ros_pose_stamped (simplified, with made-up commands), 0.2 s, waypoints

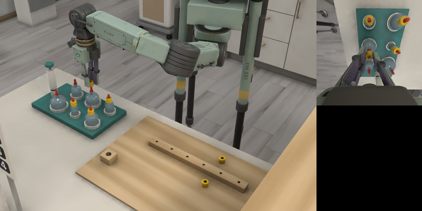R 481 -388 127, 0 0 -100, 94 -34 0, 19. Camera 1576 190 883, -78 -23 -58, -28 96 0
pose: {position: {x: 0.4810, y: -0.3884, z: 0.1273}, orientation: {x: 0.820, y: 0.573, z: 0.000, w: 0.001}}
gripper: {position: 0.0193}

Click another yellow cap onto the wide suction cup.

pose: {position: {x: 0.4810, y: -0.3886, z: 0.1246}, orientation: {x: 0.820, y: 0.572, z: 0.000, w: 0.002}}
gripper: {position: 0.0000}
